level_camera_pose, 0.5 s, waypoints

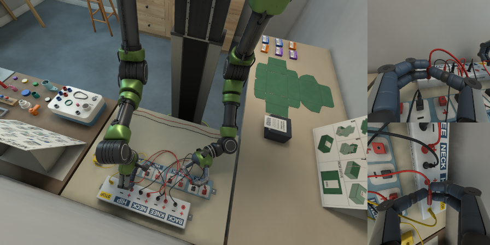R -170 725 148, -1 88 -47, -23 -45 -86, 3, tips 0 -9 129, 12 10 130, -12 11 131. L 68 686 141, -46 -2 -89, -89 6 45, 0, tips 0 8 126, 12 -8 130, -12 -9 130. Base. Camera 810, 5 85 52, 100 -6 0
R457681287499588453477455414003t500500500i500500500m500500500 L517672285454498411411506545000t500500500i500500500m500500500 B500500500

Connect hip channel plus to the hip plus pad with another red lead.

R458676286519570432460442429000t500508496i500496498m500493497 Lt500485488i500514490m500515490
